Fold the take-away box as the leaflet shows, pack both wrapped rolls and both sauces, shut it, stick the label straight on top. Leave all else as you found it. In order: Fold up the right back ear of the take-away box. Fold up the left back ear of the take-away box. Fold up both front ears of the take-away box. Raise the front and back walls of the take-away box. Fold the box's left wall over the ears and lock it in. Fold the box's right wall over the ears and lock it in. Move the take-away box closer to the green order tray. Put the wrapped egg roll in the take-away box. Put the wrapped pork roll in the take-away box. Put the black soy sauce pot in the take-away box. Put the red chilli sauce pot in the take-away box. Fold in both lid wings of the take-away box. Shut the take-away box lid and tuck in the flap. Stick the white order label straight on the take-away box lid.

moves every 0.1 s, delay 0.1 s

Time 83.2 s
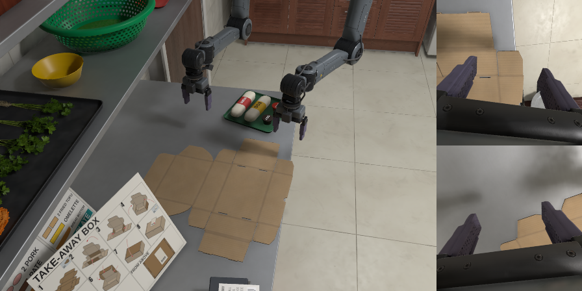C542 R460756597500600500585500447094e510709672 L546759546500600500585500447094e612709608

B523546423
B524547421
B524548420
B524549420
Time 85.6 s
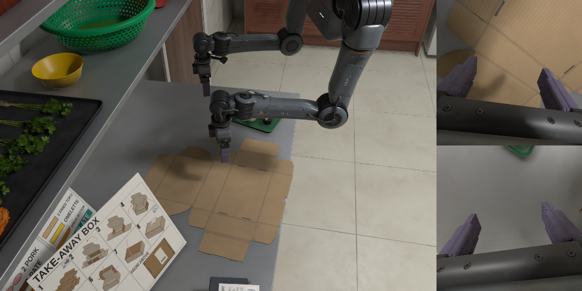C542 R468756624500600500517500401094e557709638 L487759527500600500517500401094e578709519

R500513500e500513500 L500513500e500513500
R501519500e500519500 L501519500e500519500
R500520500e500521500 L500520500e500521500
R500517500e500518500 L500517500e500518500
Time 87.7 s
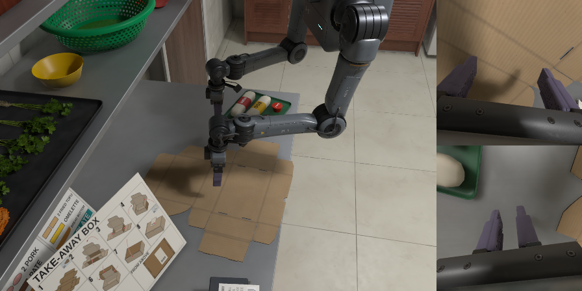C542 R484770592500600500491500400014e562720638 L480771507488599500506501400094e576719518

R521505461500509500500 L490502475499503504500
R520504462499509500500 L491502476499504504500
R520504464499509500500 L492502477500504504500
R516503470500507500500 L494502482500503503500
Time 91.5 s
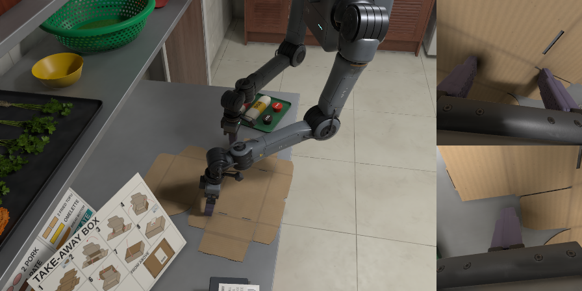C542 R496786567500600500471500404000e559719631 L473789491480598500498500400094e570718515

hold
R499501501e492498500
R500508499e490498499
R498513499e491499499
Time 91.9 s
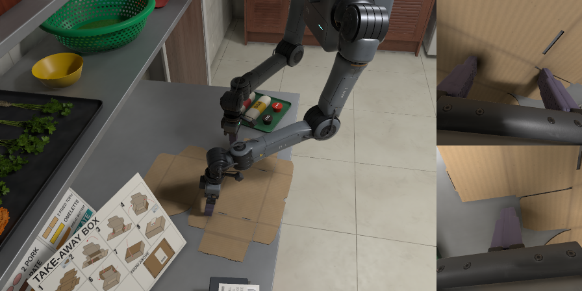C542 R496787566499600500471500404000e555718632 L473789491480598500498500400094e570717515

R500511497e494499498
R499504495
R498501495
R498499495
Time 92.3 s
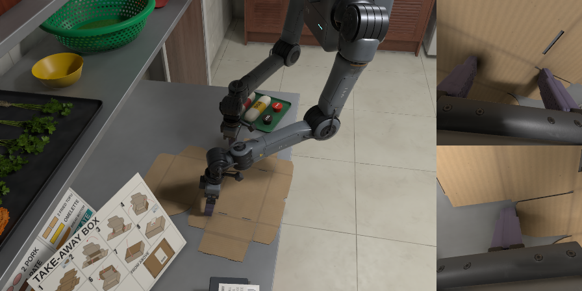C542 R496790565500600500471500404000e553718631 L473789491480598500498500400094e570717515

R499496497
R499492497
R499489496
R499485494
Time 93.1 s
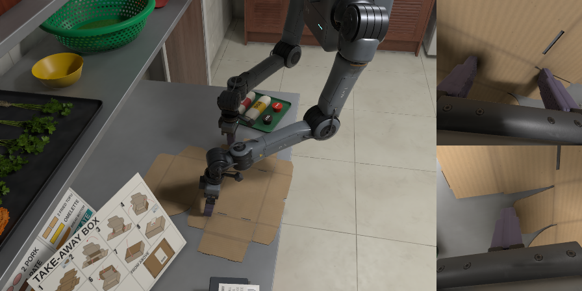C542 R494779560500600502471502404000e553717625 L473789491480598500498500400094e570717514

R493486468500500505500
R492495465500500508500
R492503468501500508500
R493507471502500508500
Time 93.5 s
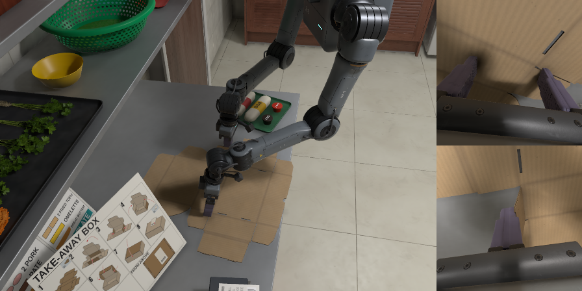C542 R490775546491600503470500405000e544713619 L473789491480598500498500400094e570717515

R494513475502500508500
R495517481501500508500
R497519488501500505500
R498519491e490491487
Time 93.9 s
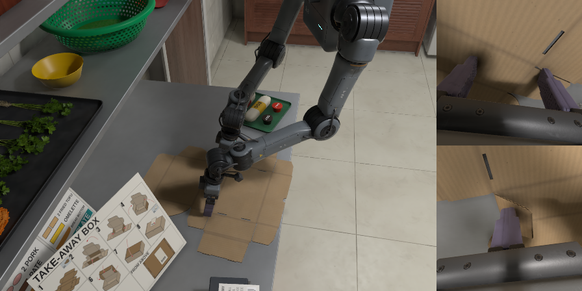C542 R487782537480598507470501405000e536708613 L473789491480598500498500400094e570717515

R499516495e492493491
R500510499499500500530e495495495
R501500502e498499502
R500489504e501503507
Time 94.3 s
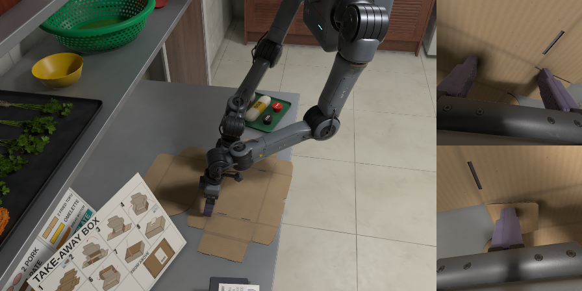C542 R487786535480598506470500405003e533706611 L473789491480598500498500400094e570717515

R500478508
R500470511500499499540
R500470515500499498540
R499471516500500498532
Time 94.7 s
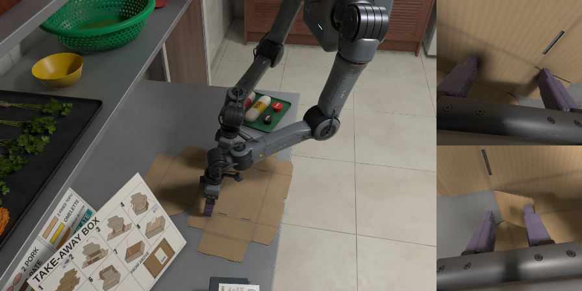C542 R487774539481598505471499404058e537710616 L473789491480598500498500400094e570717515

R499479515500501498500
R500487510
R500494505
hold
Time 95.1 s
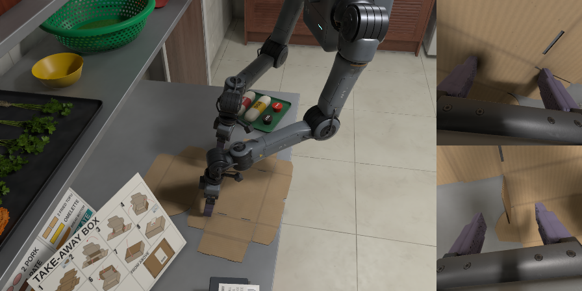C542 R487767544483598505470500405076e540712619 L473789491480598500498500400094e570717515

hold
hold
hold
R501501501
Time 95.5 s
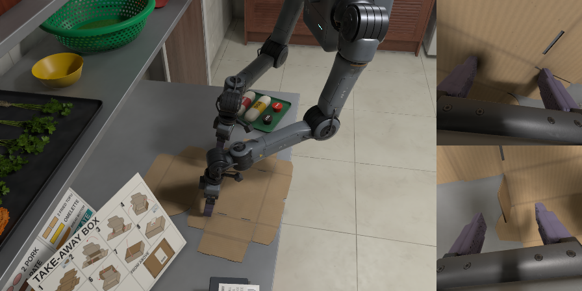C542 R486767544483598505470500405076e540712619 L473789491480598500498500400094e570717515

R502501501
hold
R501501501
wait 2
R500507502500500499484 L503507502500500500466
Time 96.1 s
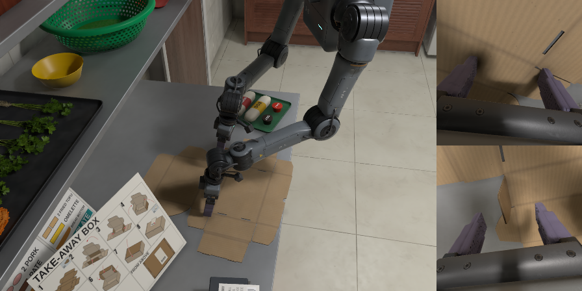C542 R487768544483598505470500405076e540712619 L473789491480598500498500400094e570717515

R500515504500500499460 L503500502
R501523504500500500460 L503487502
R501531503500499500460 L501474501
R499532500 L499468499
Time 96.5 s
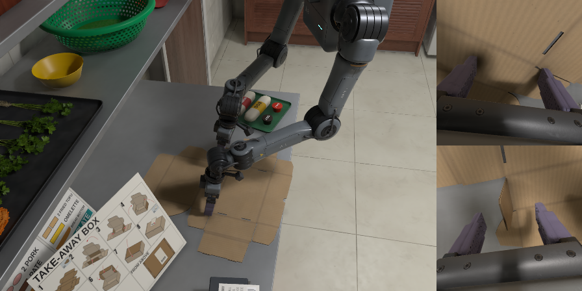C542 R487776545484599505470500405071e538712620 L474785491479598500498500400090e571718516

R498529498500500500467 L499469500
R499522497 L500477501
R500515498 L500486500
R500507499 L500493500
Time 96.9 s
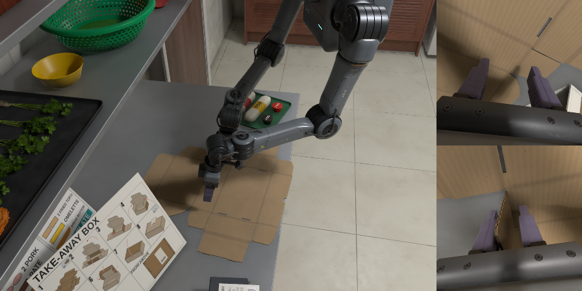C542 R486787544484599505471500404030e536710618 L473773491479598500498500400060e571718517

hold
hold
R500501500500500500470
hold
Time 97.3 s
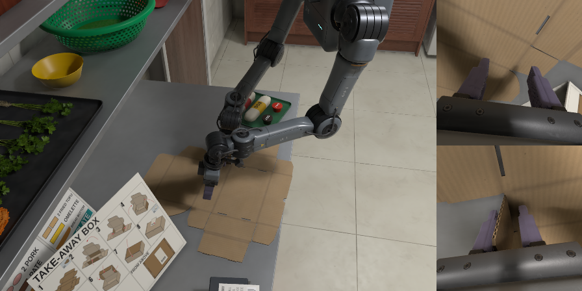C542 R487788544484599505471500404024e536710618 L473772491480598500498500400060e571718517

hold
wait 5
R500500499
hold
hold
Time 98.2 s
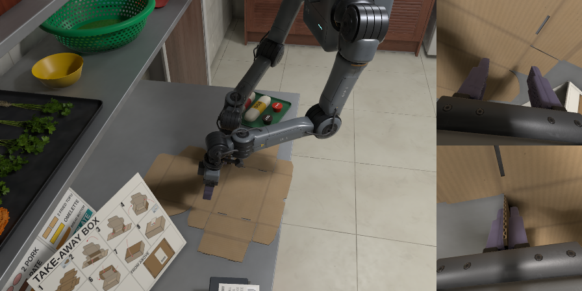C542 R486788544484599505471500404006e536710617 L473772491480598500498500400060e571718517

hold
R497500502500499500500 L501500498500498499460
R493500504500497500500 L501500495500497498460
R489500506500495500500 L502500491501495497460
R485500508500493500500 L503500488501493495500
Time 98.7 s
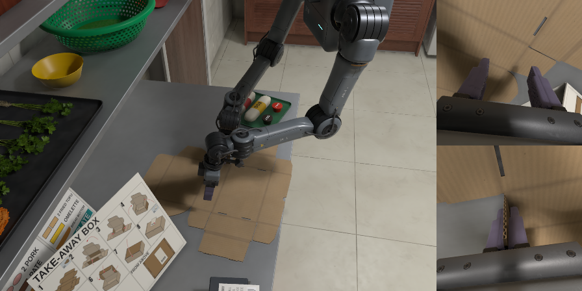C542 R484788545484599505474500404006e534709618 L474772490482598500501500400056e570718516

R480500510500491500500 L503499486501492494460
R475500512500490500500e484494506 L503499485501492493466
R471500513500488500500 L503499485501491493500
R469500514500486500500 L503500486501491494500
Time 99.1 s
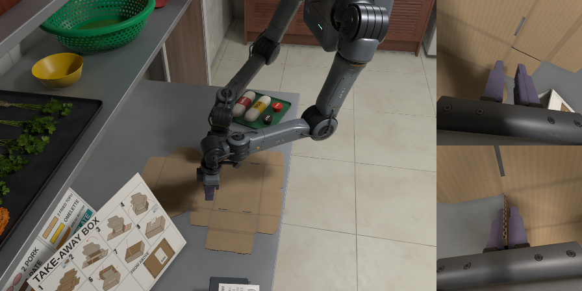C542 R475788550483599502488500401006e528707621 L475772483491600500514501401010e565716512

R469500514500486500500 L504501487501492495500
R469500513500487500500 L504502489500494495500
R471500511500487501500 L502505493500496496500
R474500510500488501500 L500508496
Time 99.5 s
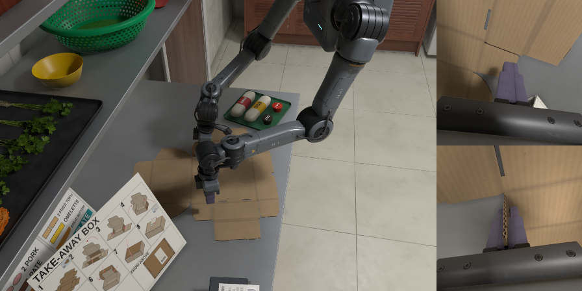C542 R462788556483599498510500400006e520702622 L476773478499600500524500403000e562715509

R479500509500491500500 L501509498500499499500
R484500506500493500500 L501510499
R489500504500495500500 L500510500
R492500503500496500500 L500510501
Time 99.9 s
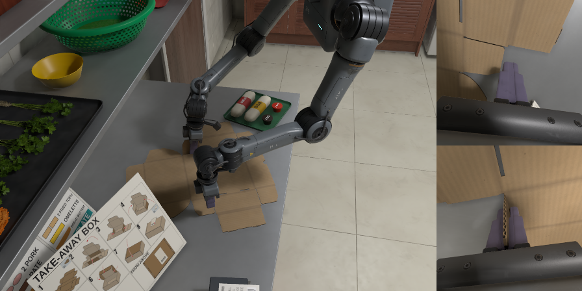C542 R453788560483599496523500403006e515698621 L477777477501600500526500403000e561714508

L499510500
L500509500
L500507500
L500505500
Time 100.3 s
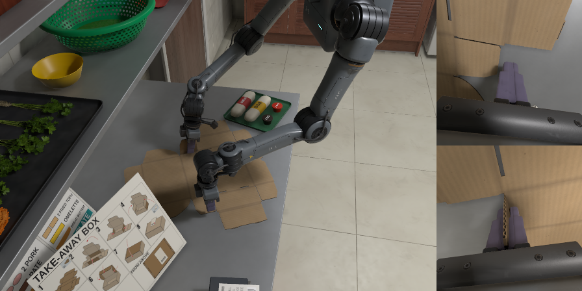C542 R452788560484599495526500403006e515697621 L476781478501600500526500403000e561714508

L500502500
hold
hold
L501516501
L501530503
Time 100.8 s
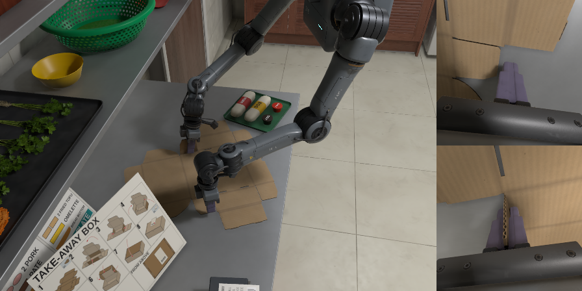C542 R452788560484599495526500403006e515698621 L476783478500600500526500403000e560714508

L500523504
L498508505
L498501505
L498500507
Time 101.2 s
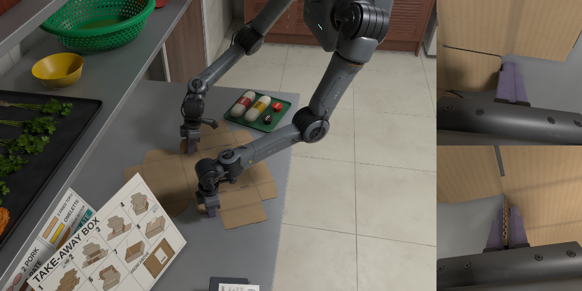C542 R452788560484599495526500403006e515697621 L476790479501600500526499403000e559714508

L499498506
L499494504
L499489503
L499486504
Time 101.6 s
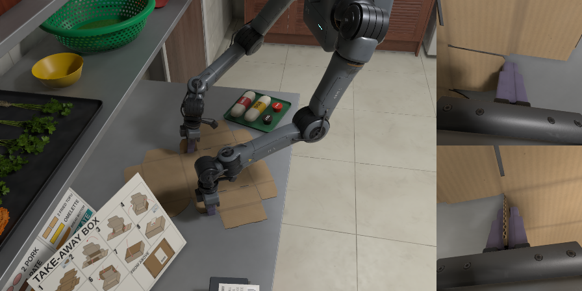C542 R452788561483599496526500403006e515698621 L476789480501600499526499403000e560714508

L498483507
L497480511501500501500
L495479518
R501500497499500500500 L493480524500501502500
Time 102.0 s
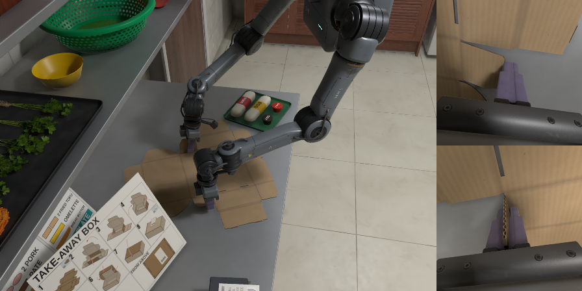C542 R452788561483599496526501403006e515697621 L475780483500600499527499404000e562715510

R501500497 L491486531499501504500
L490495536499500507500
L491503536499500508500
L492507531498500508500
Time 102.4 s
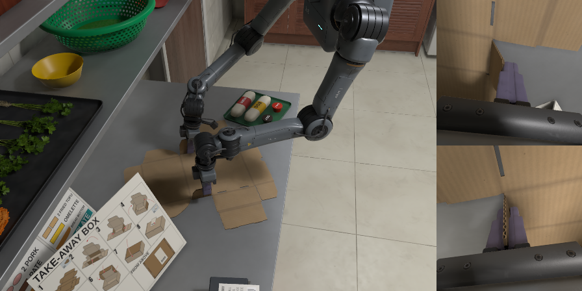C542 R452788560483599495526500403006e515698621 L472775496492600498526500403000e566716514

L492512526498500508500
R500500500500500500540 L494517521498500508500
R500500500500500500540 L496519515499500505500
R500500500500500500540 L498520510500500502500
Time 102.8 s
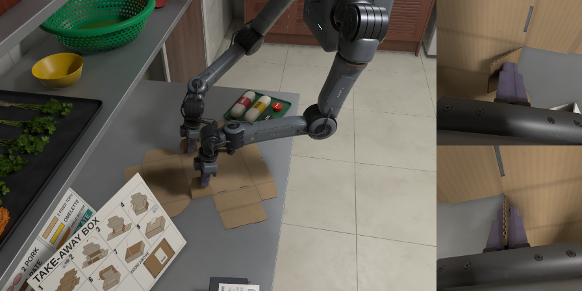C542 R452788560483599496526500403006e515697621 L469781507481598495526500403000e569717516

R500500499500500500540 L498516506
R500498499500500500540 L499511503
R500492500500500500540 L500500498
R500485500 L502489494
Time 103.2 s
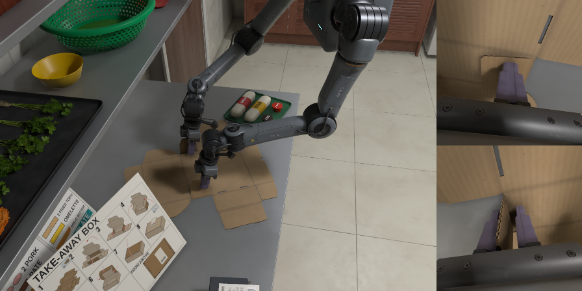C542 R452787560483599496526500403038e515698622 L468787509480598495526500403000e568717517

R501473499 L507481486
R504464500500500500460e502504510 L512477480500500499500
R510467506500500500460 L518479475500500498500
R515474514500500500460 L524484474501500497500
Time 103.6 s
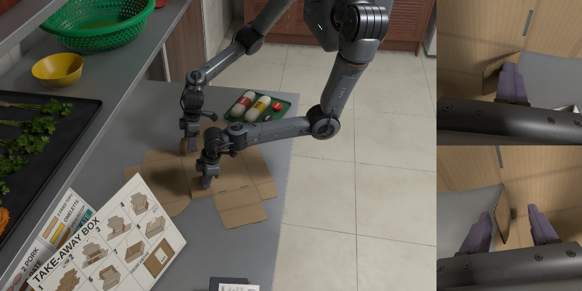C542 R453774560483598495526500403056e517700626 L472778502481598495526500403000e573718515

R525487523500500499460 L532491479501500497500
R532498530501500498500 L537498486501500496500
R536506533502500497460 L542504493501500495500
R536510531502500496465 L543506497501500496500
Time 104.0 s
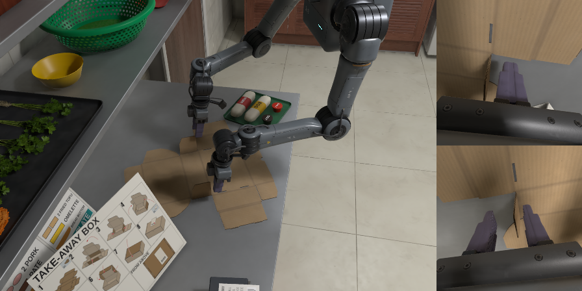C542 R465769571484599496526500403028e530710634 L486775493486599496526500403000e584720517

R537513531501500495500e546521507 L545507499501500496500
R538515531501500495500e553520504 L545507500501500495500
R539516531502500495500e554515504 L546507500501500495500
R537514530503500495500e548510504 L544507500502500496500
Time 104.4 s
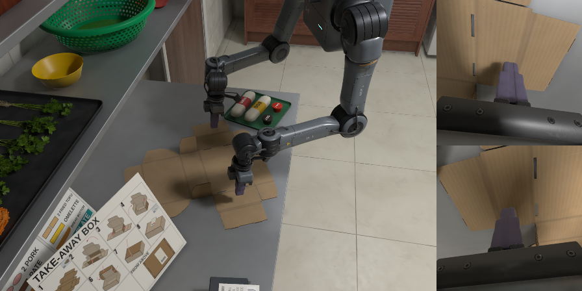C542 R482775584491600497526499403000e552718635 L506778492493600498526500403000e598720522

R535513529502500495500e540506505 L543507500502500496500
R531512527502500495500e535503506 L539507500501500496500
R524509521e527501506 L529505500500500497500
R516506513501500498500e517501505 L519503499500500498500
